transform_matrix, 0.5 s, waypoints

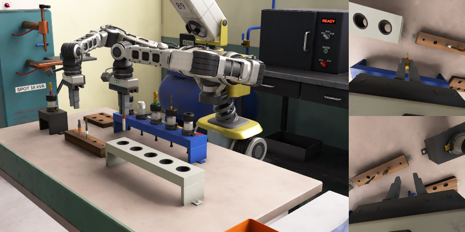R 515 -263 138, 0 0 -100, -13 -99 0, 33. L 467 19 163, 1 0 -100, 4 -100 0, 9. Base. Camera 1236 1234 561, -61 -74 -28, -77 63 0
right matrix: 0.992 -0.126 -0.001 0.515 -0.126 -0.992 -0.002 -0.263 -0.001 0.002 -1.000 0.138; gripper: 0.033
left matrix: 0.999 0.044 0.012 0.467 0.044 -0.999 0.002 0.019 0.012 -0.001 -1.000 0.163; gripper: 0.009
base: 0.000 0.000 0.000

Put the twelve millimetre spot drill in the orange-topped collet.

right matrix: 0.992 -0.126 0.000 0.532 -0.126 -0.992 0.000 -0.195 0.000 0.000 -1.000 0.121
left matrix: 0.999 0.044 0.004 0.364 0.044 -0.999 0.004 0.119 0.004 -0.004 -1.000 0.224; gripper: 0.000
